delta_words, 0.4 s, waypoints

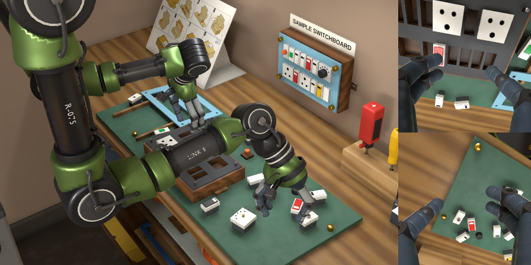R 135 840 849, 0 100 0, -91 0 42, 56, tips 0 -37 146, 12 36 147, -12 36 147. L -82 867 1247, 5 100 -4, -60 6 80, 57, tips 0 37 146, 12 -37 147, -12 -37 147. Base. Camera 1006, -3 59 81, 100 6 0

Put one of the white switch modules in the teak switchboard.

R right 1 down 1 tipaway 0 open 1 L right 116 up 104 away 85 tipaway 2 ccw 12 tipright 1 close 1t500500499i500500500m500500500 B500500500
